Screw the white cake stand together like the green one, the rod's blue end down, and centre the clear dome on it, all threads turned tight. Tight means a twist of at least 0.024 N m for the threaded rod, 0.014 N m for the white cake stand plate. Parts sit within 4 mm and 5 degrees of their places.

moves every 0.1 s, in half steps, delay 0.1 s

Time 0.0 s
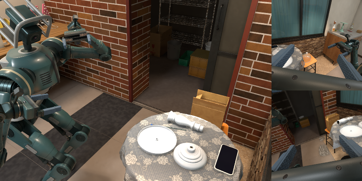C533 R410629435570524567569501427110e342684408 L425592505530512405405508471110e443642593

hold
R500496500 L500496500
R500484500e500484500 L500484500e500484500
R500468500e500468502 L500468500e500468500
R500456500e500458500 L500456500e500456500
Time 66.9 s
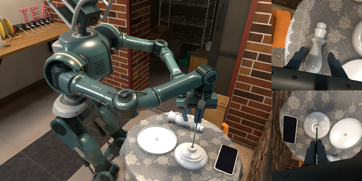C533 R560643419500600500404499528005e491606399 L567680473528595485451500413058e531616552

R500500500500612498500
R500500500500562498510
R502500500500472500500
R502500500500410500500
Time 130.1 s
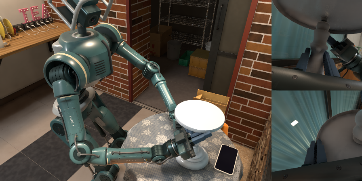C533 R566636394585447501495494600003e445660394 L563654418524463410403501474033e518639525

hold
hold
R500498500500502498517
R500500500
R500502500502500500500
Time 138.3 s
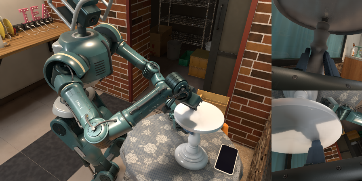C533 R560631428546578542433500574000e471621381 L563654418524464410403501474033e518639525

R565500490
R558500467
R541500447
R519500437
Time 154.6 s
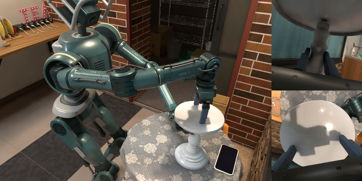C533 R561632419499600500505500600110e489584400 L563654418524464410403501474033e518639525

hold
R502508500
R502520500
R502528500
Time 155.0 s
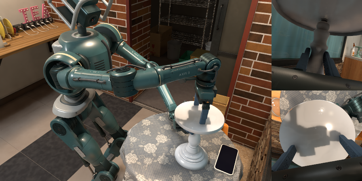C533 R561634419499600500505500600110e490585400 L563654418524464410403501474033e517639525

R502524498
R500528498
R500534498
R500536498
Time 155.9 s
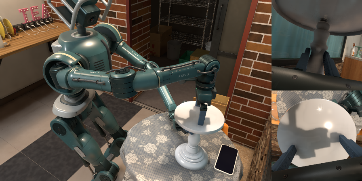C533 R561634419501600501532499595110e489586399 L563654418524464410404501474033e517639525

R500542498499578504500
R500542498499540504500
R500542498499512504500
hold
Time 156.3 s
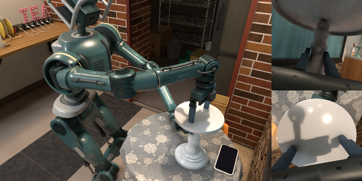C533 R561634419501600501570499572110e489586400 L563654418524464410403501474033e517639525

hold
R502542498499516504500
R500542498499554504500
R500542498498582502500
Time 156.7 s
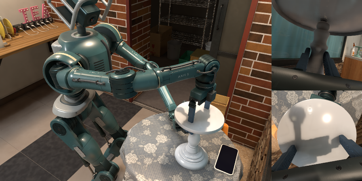C533 R561634419501600501577499564110e489586400 L563654418524464410403500474033e517639525

R500542498498592502500
R502542498498594502500
R502542498499594504500
R500542498498594502500
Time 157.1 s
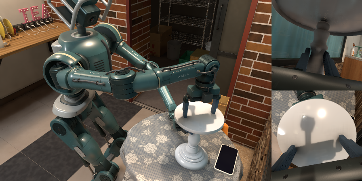C533 R561634419501600501600499502110e490587400 L563654418524464410403501474033e517639525

R500542498498594502500
R502542498498594502500
R502544498498594502500
R500544498498576502500
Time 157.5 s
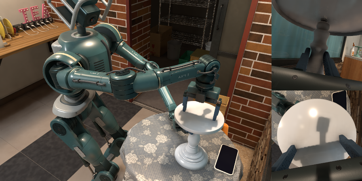C533 R561634419500600501578500437110e490587400 L563654418524464410403501474033e517639525

R500544498498542502500
hold
hold
R502536498
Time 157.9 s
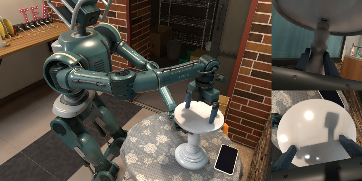C533 R561634419501600501559500419110e490587399 L563654418523464410403501475033e517639525

R502528498
R500514498e502498502
R500498498e498490502
R500490500
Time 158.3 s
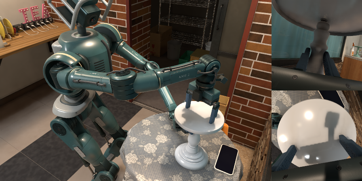C533 R561634419500600501559501419110e490586400 L563654418524464410403501474033e518639525

R500484500500496500500
R500488500500460500500
R502496500500422502500
R502502500500406502500
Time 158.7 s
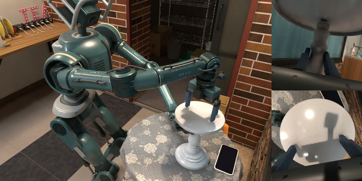C533 R561631419499600500574501433110e490586401 L563654418524464410403501474033e518639525

R500502500502402502500e500498500
R500502500502402502500
R502500500502400500500
R500502500502400500500
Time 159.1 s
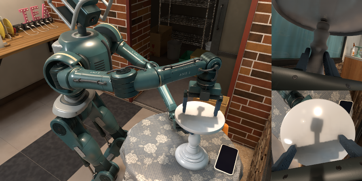C533 R561631419499600500600501500110e490586400 L563654418524464410403500474033e518639525

R500502500500400502500
R500502500500402502500e500498502
R500502500502402502500
R500500500502400502500
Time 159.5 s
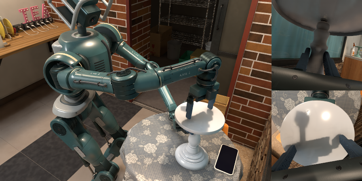C533 R561631419499600500574501568110e490587400 L563654418524464410403501474033e518639525

R502502500502402502500
R502502500500400502500
R500500500500408500500e500498498
R500500500502442500500
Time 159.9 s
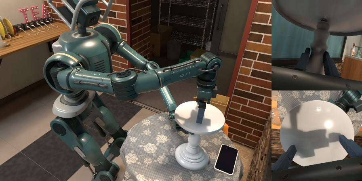C533 R561631419499600500509500600110e490588400 L563654418524464410403500474033e518639525

hold
hold
hold
R502508500
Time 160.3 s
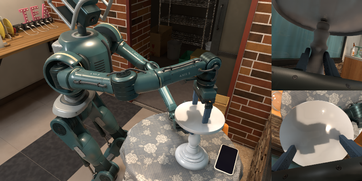C533 R561631419499600501492499600110e490588400 L563654418524464410403501474033e518639525

R502524500
R500530502
R500524500
R502528500
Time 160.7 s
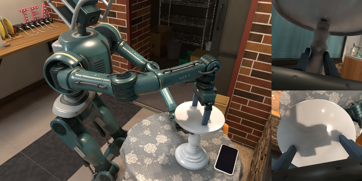C533 R561634419500600501492499600110e490589399 L563654418524464410403501474033e517639525

R502532500498500502500
R500538500
R500540498
R502542498498516502500
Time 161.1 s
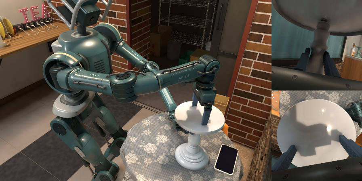C533 R561634419501600501492499600110e490589399 L563654418524464410403501474033e517639524

R502544498498544502500
R502544498498566502500
R502544498499574504500
R502544498499576504500
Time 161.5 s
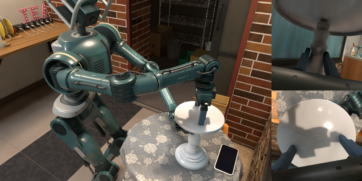C533 R561634419501600501525499597110e490590399 L563654418524464410403501474033e517639524

R502544498498574502500
R502544498498576502500
R502544498499576504500
R502544500499560504500
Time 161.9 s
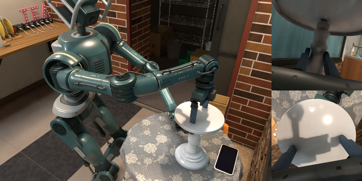C533 R561634419501600501571499570110e490590399 L563654418523464410403501475033e517639525

R500544498499532504500
hold
R500544498499506504500
hold
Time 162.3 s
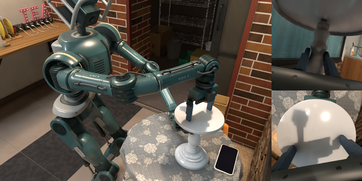C533 R561634420501600501583499556110e490590399 L563654418523464410403501475033e517639525

hold
hold
R500546498499520504500
R500548498499550504500
R500548498499570504500
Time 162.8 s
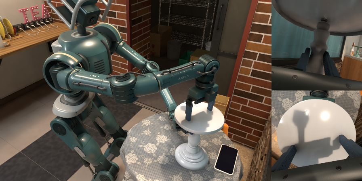C533 R561634419501600500590499543110e490591399 L563654418523465409403501475033e517639525

R500550498501576504500
R502550498500578502500
R502552498498578502500
R502552500498578502500
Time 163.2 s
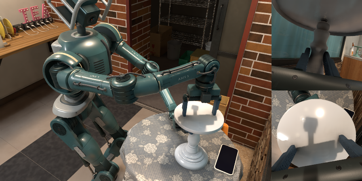C533 R561634420500600500600500492110e490591399 L563654418523464409403500475034e518639525

R502552498500580502500
R503552495500564502500
R503552493498536502500
R503552495498516502500
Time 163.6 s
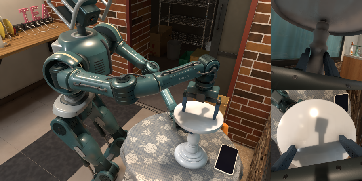C533 R561634420500600501590500455110e490592399 L563654419522464409403502476033e518638525

hold
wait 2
R503540493498510502460
R503526493498510502460 L505504495501496504527
R503506495498510502460
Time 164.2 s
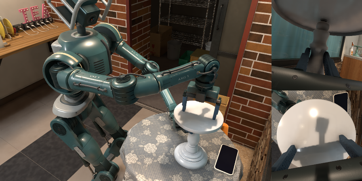C533 R561634420500600501589501454104e490592400 L563654419522464409403502475033e518638525

R503484495498506502467 L506504497
R500472498
R498468500500496500500
R500484500500458500500e501482504 L497502509502500502500
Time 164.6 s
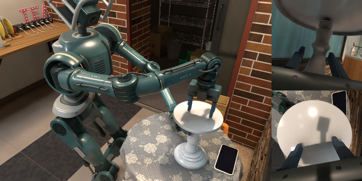C533 R561630419499600501588501452067e491589401 L563654418524465410403500474060e518639525

R502496500500418500500 L496504517507500503500
R500500500500400502500 L495504533513500504500
R500502500502396502500 L488504544517500504500
R500502500502396502500 L485502559521500505500
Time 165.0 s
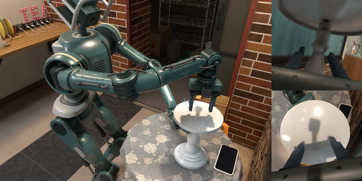C533 R561628419499600500599501510066e491589401 L562655423525471408403500474060e522637538

R500502500500396502500 L484496567523500507500
R500500500500396500500e502498500 L481488576523500507500
R500500500502394500500 L478484582523502507500
R500500500502394502500 L476484580523502505500
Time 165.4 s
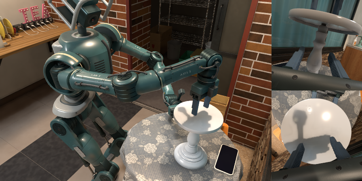C533 R561628419499600500563500578066e491589401 L558653439527489404404500473060e525633562

R500502500500394502500e500498502 L478484572519502505500
R500500500500394502500 L482488555515502504500
R500500500502396502500 L489492534509502503500
R500502500502396502500 L494496515504500501500
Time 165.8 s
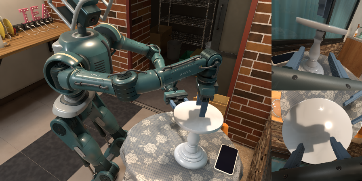C533 R561628419499600500488500599066e491589401 L554650453526503403403500474060e522631577

R500502500500396500500e497498496
R500500500500396500500
R500498498502400502500
R492498487500434500500
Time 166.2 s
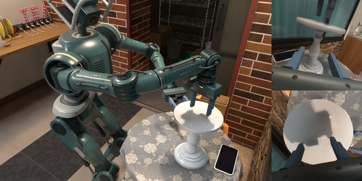C533 R561628419499600500422499563066e491589401 L554650454526504404403500474060e522631577

R484492472499468496500
R471488452497478492500
R460488437497474490500e448494433
R455496430494472489500
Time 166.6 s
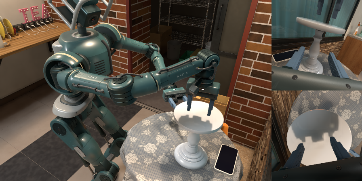C533 R557626412504600499407504537066e483589390 L554650454526504404403500474060e522631577

R457506430492472489500
R457520432492472489500
R460530433490472489500
R460540437488474488500
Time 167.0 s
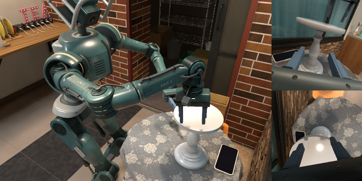C533 R547629396514599495402514516066e468592377 L554650454526504404403500474060e522631577

R461550439486474488500
R461560441486474488500
R463568445484476488500
R464574447482478489500e427522474
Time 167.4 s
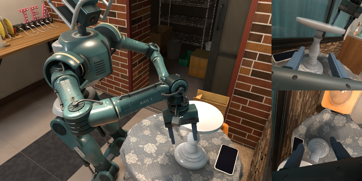C533 R539640383525596487403524495066e452599368 L554650454526504404403500474060e522631577

R466576450482480489500
R465580453482480491500
R465582455480482491500
R467584456480482491500
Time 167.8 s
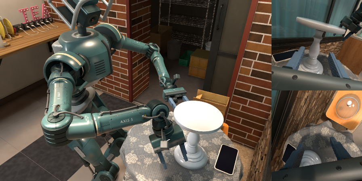C533 R531657372535591478408530476066e438604364 L554650454526504404403500474060e522631577

R467584458480482491500
R465584459478484491500
R466584461479486493500
R466582461479486493500
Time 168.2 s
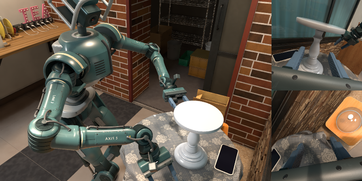C533 R524676362544584469414530460066e429608363 L554650454526504404403500474060e522631577

R465582459477486493500
R464582459477486495500
R464584461475486496500
R462582459475486496500
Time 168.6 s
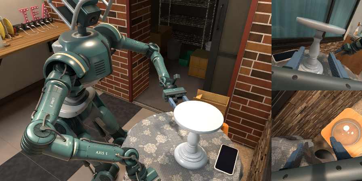C533 R516694353551576460420525446066e426613364 L554650454526504404403500474060e522631577

R460582460473486498500e507528505
R459580458473486498500
R459578458471486498500
R457574458471488498500
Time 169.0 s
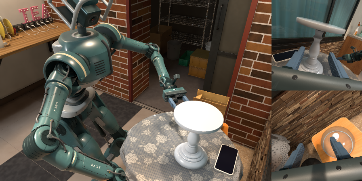C533 R507712344557566451426514434066e427620365 L554650454526504404403500474060e522631577

R460566460473488498500
R469548468480490499500
R479532481486494500500
R490516489492498501500
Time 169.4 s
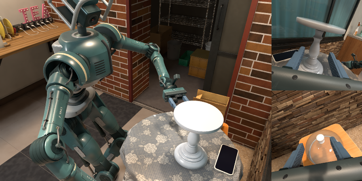C533 R499725336561557445432502427066e428629368 L554650454526504404403500474060e522631577

R497504496
hold
hold
R507508495
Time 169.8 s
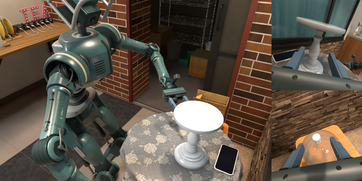C533 R498726335561556444432500426066e429630369 L554650454526504404403500474060e522631577

R517518489
R526528482
R529534477
R531534475
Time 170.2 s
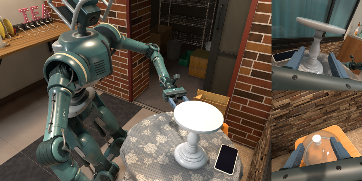C533 R502730332561556444432500426066e434635372 L554650454526504404403500474060e522631577

R527528476
R521522481
R516516485
R509508493
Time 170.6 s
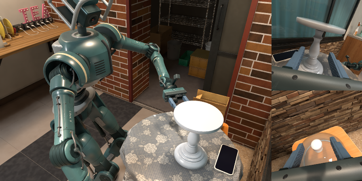C533 R507736327561556444432500426066e439642376 L554650454526504404403500474060e522631577

hold
hold
R500500500500500500460
R500500500500500500460
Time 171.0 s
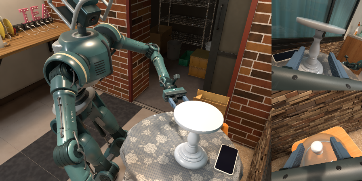C533 R508737327561556444432500426066e440642377 L554650454526504404403500474060e522631577

R500500500500500500460
R500500500500500500460
R500500500500500500460
R500500500500500500463
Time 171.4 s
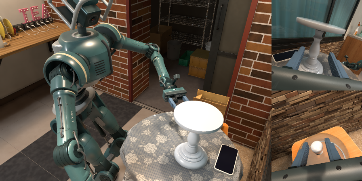C533 R508737327561556444432500426032e440642377 L554650454526504404403500474060e522631577

hold
hold
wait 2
R498486500e498482488
R496466501
